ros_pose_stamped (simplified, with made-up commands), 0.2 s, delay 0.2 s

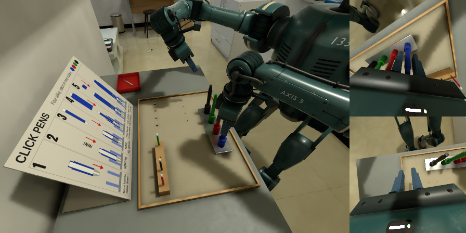R 376 -260 181, -51 15 -85, 29 96 -1, 20. L 440 9 110, 0 0 -100, 90 44 0, 24. Base. Camera 737 210 503, -34 -61 -72, -85 52 -3
right_pose: {position: {x: 0.3756, y: -0.2597, z: 0.1805}, orientation: {x: -0.140, y: -0.951, z: -0.038, w: 0.274}}
right_gripper: {position: 0.0198}
left_pose: {position: {x: 0.4397, y: 0.0095, z: 0.1098}, orientation: {x: 0.528, y: 0.849, z: 0.001, w: 0.001}}
left_gripper: {position: 0.0240}
base: {forward: 0.0000, left: 0.0000, turn_left: 0.000}

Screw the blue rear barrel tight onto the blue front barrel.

right_pose: {position: {x: 0.3755, y: -0.2597, z: 0.1809}, orientation: {x: -0.140, y: -0.951, z: -0.038, w: 0.274}}
left_pose: {position: {x: 0.4401, y: 0.0092, z: 0.1108}, orientation: {x: 0.106, y: 0.994, z: 0.002, w: 0.001}}
